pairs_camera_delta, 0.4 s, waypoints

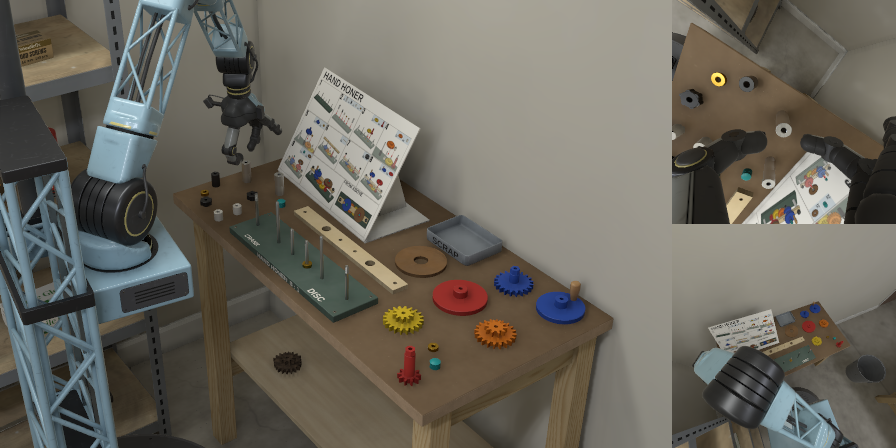R -235 -180 2639, 3 82 57, 43 -53 73, 40, tips 0 -33 158, 30 124 157, 0 30 160, -30 125 157. Base. Camera 1321, 0 -85 -53

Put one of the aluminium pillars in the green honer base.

position x=+0 y=+31 z=+22 rotation rx=+0.4 ry=-0.1 rz=-0.1 grip=+1 thumb thumb_x=+0 thumb_y=-1 thumb_z=+1 index index_x=+0 index_y=+0 index_z=+0 middle middle_x=+0 middle_y=+1 middle_z=+0 ring ring_x=+0 ring_y=+0 ring_z=+1 | base forward=+0 left=+0 turn_left=+0.0
